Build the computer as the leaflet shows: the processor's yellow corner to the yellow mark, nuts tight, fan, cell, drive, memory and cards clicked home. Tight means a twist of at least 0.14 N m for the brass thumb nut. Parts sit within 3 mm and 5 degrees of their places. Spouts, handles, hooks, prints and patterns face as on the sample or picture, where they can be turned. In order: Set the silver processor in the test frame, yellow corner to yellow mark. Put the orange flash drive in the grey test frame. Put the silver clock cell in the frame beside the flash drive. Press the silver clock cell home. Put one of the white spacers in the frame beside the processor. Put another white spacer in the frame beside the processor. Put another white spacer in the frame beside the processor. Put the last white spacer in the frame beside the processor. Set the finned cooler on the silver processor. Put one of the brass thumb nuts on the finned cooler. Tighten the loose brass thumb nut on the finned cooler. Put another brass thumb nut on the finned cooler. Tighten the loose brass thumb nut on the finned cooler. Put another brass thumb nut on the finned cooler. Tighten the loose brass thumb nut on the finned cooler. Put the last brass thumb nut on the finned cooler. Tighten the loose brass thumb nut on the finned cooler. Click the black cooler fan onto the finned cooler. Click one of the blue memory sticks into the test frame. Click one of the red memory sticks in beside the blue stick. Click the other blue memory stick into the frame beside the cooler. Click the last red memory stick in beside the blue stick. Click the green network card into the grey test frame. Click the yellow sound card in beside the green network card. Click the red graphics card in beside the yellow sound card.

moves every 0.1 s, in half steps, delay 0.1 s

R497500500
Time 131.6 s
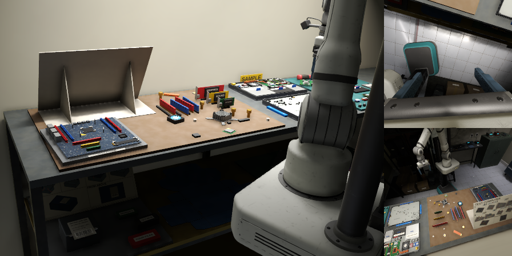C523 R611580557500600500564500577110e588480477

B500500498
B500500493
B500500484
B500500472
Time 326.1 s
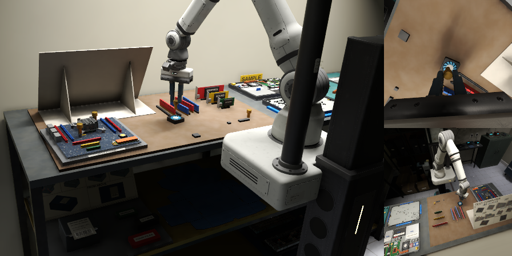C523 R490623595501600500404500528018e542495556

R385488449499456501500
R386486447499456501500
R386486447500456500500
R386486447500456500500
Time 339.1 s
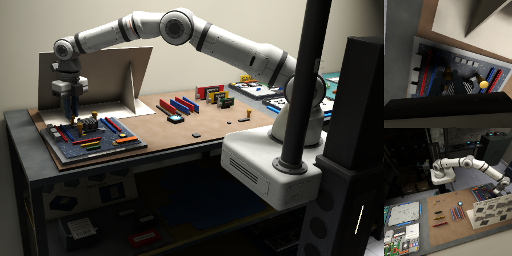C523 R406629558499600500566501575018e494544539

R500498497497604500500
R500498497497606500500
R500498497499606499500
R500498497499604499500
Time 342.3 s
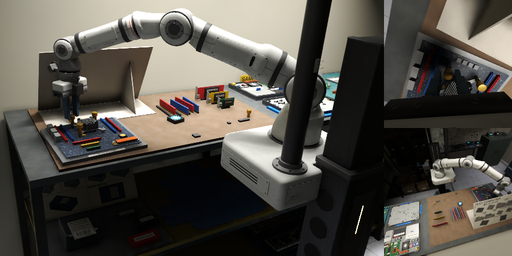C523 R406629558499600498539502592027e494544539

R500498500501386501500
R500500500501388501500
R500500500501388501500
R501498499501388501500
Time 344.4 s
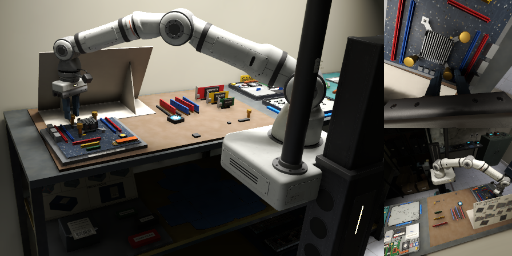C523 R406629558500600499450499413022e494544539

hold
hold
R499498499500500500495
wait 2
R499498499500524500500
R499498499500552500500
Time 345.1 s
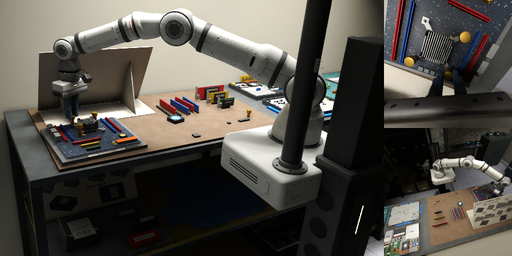C523 R406629558500600499448499414018e494544539

R499498499500580500500
R499498499500600500500
R499498499500610500500
R500498500499614499500
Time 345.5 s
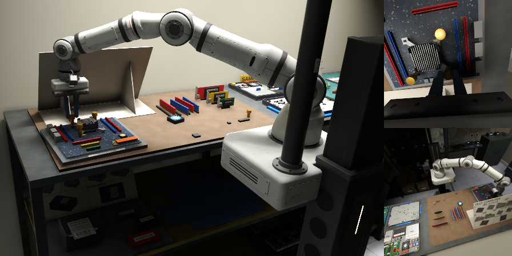C523 R406629558500600499408499461018e494544539

R500498500497614500500
R500498500500614500500
R500498500500612500500
R500498500499612499500
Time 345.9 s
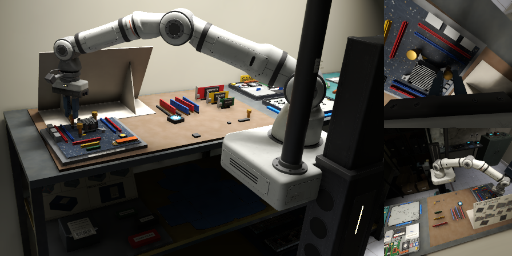C523 R406629558499600499410500543018e494544539

R501498499499612499500
R501498499499612499500
R501498499499612499500
R501498499499612499500
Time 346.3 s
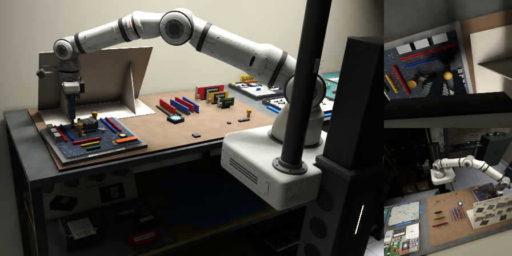C523 R406629558499600499471500596018e494544539

R501498499499614499500
R501498499497614500500
R501498499497612500500
R501498499499612499500
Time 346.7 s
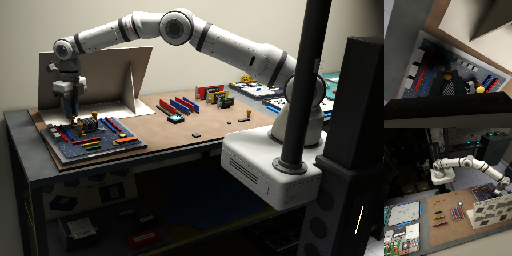C523 R406629558499600499552501586018e494544539

R500498497499612499500
R500498497499612499500
R500498497499612499500
R500498497500612500500
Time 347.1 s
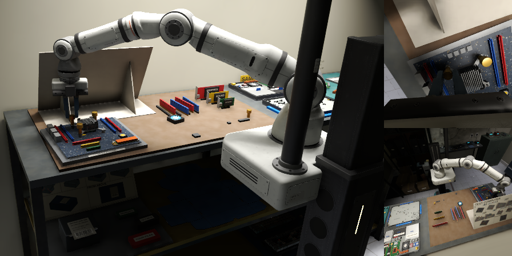C523 R406629558500600499598500519018e494544539

R500498497500614500500
R500498497499614501500
R500498497497612500500
R500498497497612500500
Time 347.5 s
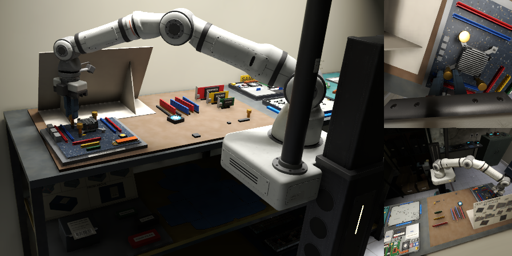C523 R406629558499600499580500440018e494544539

R500498497499612499500
R500498497499606499500
R499498499500578500500
R499498499500544500510
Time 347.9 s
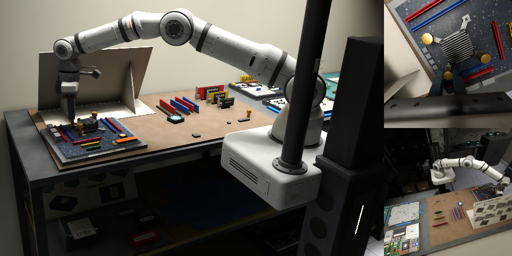C523 R406629558500600499514499401018e494544539

R499498499500520500508
hold
hold
R503500500500494500500
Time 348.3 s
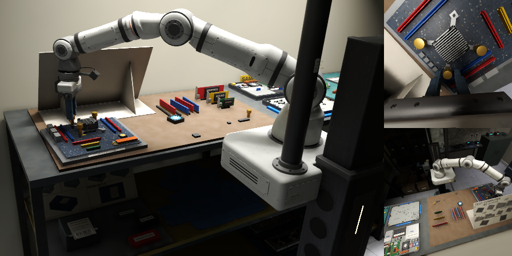C523 R406628558500600499500499400026e494544539

R501500501500476500500
R500500500500452500500
R500500500500422500500
R500500500500400500500
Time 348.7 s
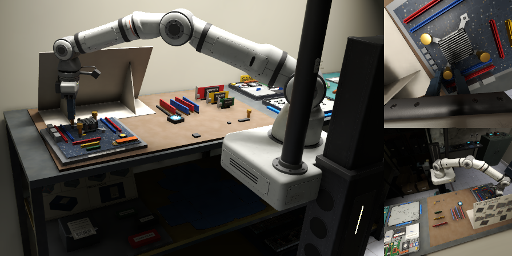C523 R406629558500600499525499403026e494544539

R500498500500390503500
R500500500500388503500
R501500501501388501500
R500500500501388499500
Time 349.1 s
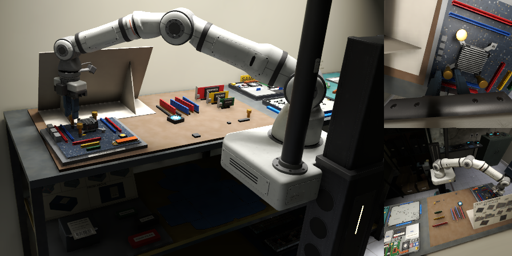C523 R406629558499600499588500452026e494544539

R500498500500388500500
R501498499501386501500
R503500500501386501500
R500500500500388500500
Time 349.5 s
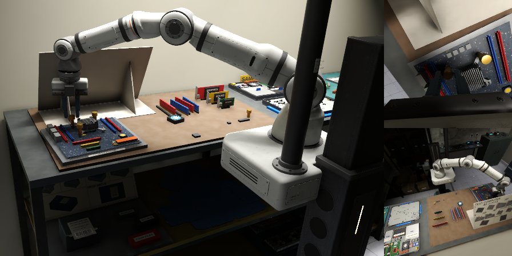C523 R406629558499600499594501533026e494544539

R500500500500388500500
R500498500501388501500
R501498499501388501500
R500500500501388501500
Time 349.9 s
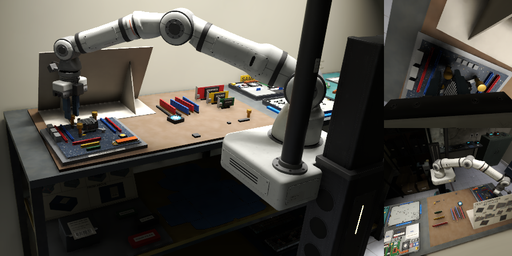C523 R406628558499600499539501592026e494544539

R500500500501388501500
R500498500501388501500
R500498500500386500500
R500500500500386500500
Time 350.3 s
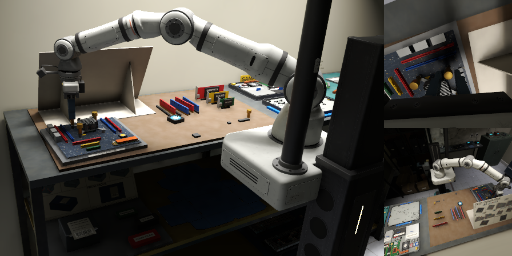C523 R406628558499600499458501591026e494543539

R500502500501388501500
R500500500501388501500
R500498500501388501500
R500500500501388501500
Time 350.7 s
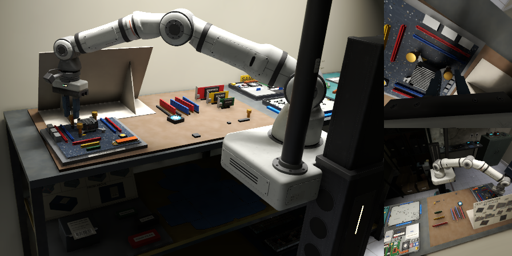C523 R406629558500600499404500529026e494544539

R501500499501388501500
R501498499501388501500
R500498500501388501500
R500500500501392501500
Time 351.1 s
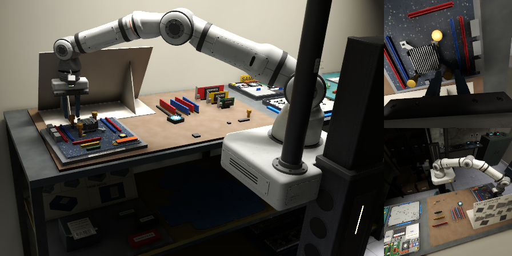C523 R406629558499600499414499448026e494544539

R500500500500422500500
R500500500500456500500
R500500500500482500500
R500498500500494500500
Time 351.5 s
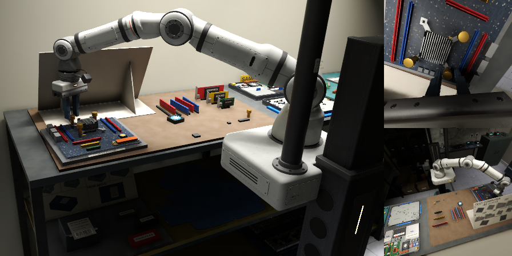C523 R406629558499600499449499414026e494544539

hold
R500500500500500500487
hold
hold
hold
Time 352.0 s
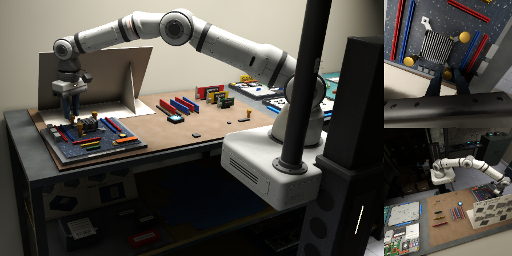C523 R406629558500600499451499413025e494544539

hold
hold
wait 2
R500500497500524500500
R500500497500550500500
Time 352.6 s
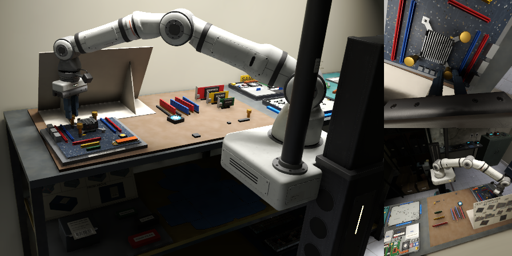C523 R406629558500600499449499414018e494544539

R500500497500576500500
R500500497499594499500
R500500497499604499500
R500500497499606499500
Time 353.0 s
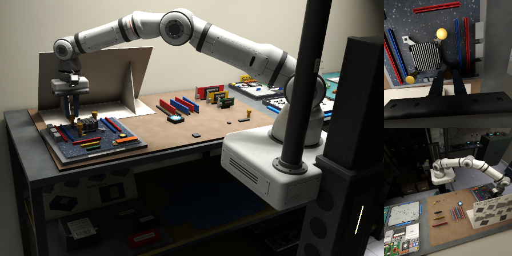C523 R406629558500600499410499457018e494544539

R500500497500606500500
R500500497499606499500
R500500497499606499500
R500500497499606499500
